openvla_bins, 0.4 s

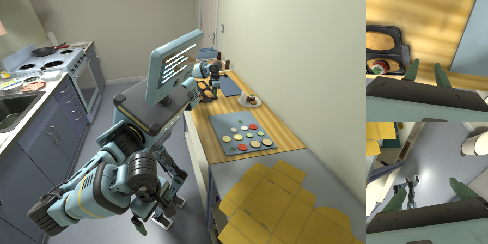R -84 282 564, 6 78 62, -52 56 -65, 110. L 236 -209 1373, 6 78 62, 9 62 -78, 40. Base. Camera 823, -6 -78 -62

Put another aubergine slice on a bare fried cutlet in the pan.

128 128 128 128 128 128 255 165 165 90 128 128 128 173 128 128 128
